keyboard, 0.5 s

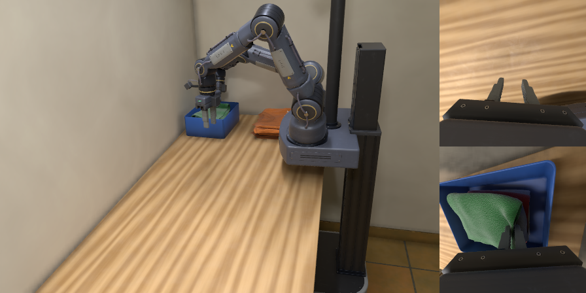R -51 698 2091, -11 94 -33, 30 35 89, 8. L -68 557 1453, 0 100 0, 55 0 84, 39. Base. Camera 809, -2 41 91, 100 5 0

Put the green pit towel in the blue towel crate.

R> d1 w3 i1 z15
